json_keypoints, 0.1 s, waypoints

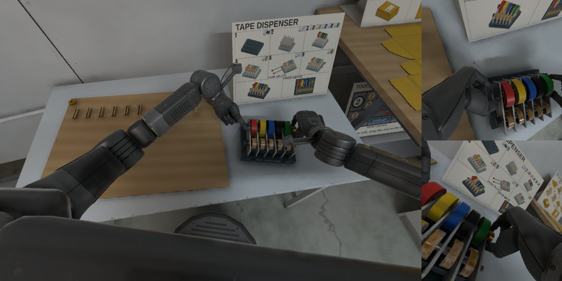R 480 -238 63, 29 0 -96, 95 7 29, 11, tips 14 28 124, 15 63 126, 6 45 63, -10 43 56, -22 42 51. L 476 -62 62, -49 -69 -53, -70 -4 71, 8, tips 15 -30 124, 16 -61 126, 6 -45 62, -10 -43 56, -22 -42 51. Base. Head 7 58. Camera 78 7 621, 50 7 -87, 12 -99 -1
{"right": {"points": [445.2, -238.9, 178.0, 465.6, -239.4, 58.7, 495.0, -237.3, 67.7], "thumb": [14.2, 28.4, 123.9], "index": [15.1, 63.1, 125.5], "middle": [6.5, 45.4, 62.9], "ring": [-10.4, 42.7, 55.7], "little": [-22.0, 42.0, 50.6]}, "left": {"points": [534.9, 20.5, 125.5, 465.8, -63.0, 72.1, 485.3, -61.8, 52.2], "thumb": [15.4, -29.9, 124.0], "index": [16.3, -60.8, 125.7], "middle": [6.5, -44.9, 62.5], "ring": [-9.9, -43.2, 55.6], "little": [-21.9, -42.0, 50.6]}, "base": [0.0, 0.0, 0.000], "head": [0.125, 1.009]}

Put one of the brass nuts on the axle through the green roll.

{"right": {"points": [452.0, -236.9, 179.1, 471.2, -236.7, 60.2, 490.6, -235.4, 65.1], "thumb": [16.1, 41.7, 120.5], "index": [17.1, 48.7, 120.5], "middle": [6.4, 45.4, 62.9], "ring": [-10.6, 43.0, 55.7], "little": [-21.2, 41.1, 51.1]}, "left": {"points": [527.5, 19.8, 130.5, 466.9, -63.7, 68.5, 482.2, -63.0, 55.7], "thumb": [16.1, -43.1, 120.3], "index": [18.3, -45.5, 120.6], "middle": [6.4, -44.9, 62.4], "ring": [-10.1, -43.5, 55.5], "little": [-21.5, -42.1, 50.6]}, "base": [-0.1, 0.5, 0.000], "head": [0.122, 1.008]}
